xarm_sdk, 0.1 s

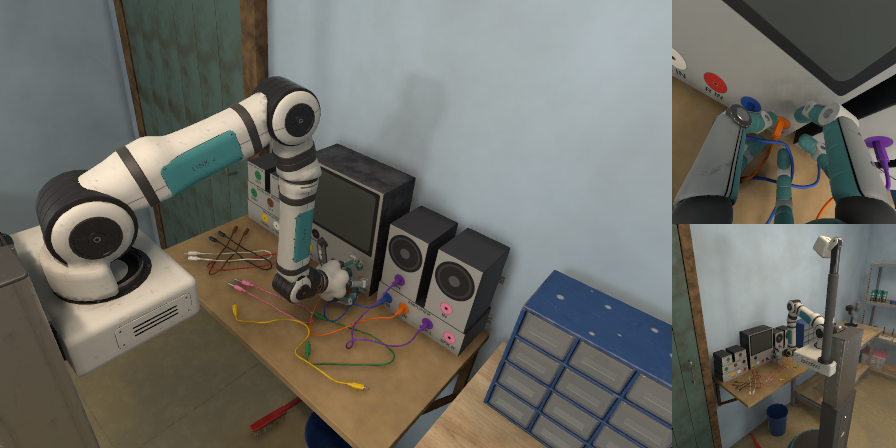R 637 -67 76, 90 -1 -45, -14 -95 -28, 41, tips 0 -27 147, 32 -10 147, 16 22 146, -19 25 147, -31 -10 147. Base. Camera -96 -623 853, 63 55 -55, 69 -72 7
arm.set_servo_cartesian([636.7, -67.4, 75.8, -148.3, -58.4, -36.4])
arm.set_gripper_position(221)
arm.move_thumb(0.0, -26.8, 146.5)
arm.move_index(31.6, -9.8, 147.4)
arm.move_middle(16.1, 22.1, 146.4)
arm.move_ring(-18.5, 25.3, 146.9)
arm.move_little(-31.3, -9.7, 146.8)
base.move(0.0, 0.0, 0.0)

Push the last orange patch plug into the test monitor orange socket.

arm.set_servo_cartesian([619.9, -59.8, 94.2, -152.0, -55.4, -33.3])
arm.set_gripper_position(196)
arm.move_thumb(0.0, -26.7, 146.5)
arm.move_index(25.8, -8.4, 146.6)
arm.move_middle(15.4, 21.4, 146.4)
arm.move_ring(-15.5, 21.3, 146.9)
arm.move_little(-25.9, -8.8, 146.5)
base.move(0.1, 0.0, 0.0)
